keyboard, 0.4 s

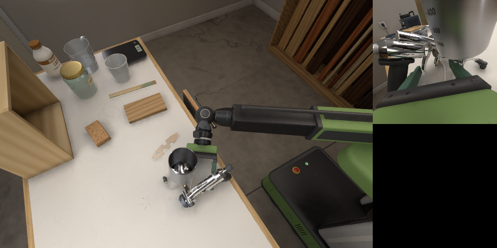R 13 729 193, -12 34 -93, -99 0 13, 83. Camera 1656, -4 85 53, 100 4 0

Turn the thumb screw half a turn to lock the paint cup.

> x3
